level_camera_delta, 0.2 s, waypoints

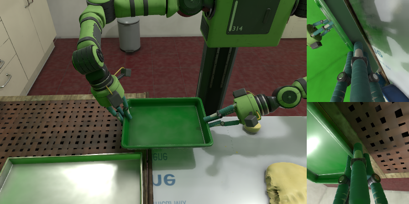R -91 533 522, 33 94 2, -94 33 -3, 15. L 173 525 497, -91 42 -3, 42 91 2, 12. Camera 611, 0 67 75, 100 0 0

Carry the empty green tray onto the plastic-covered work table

R570500482500499499485 L570501480500499500488
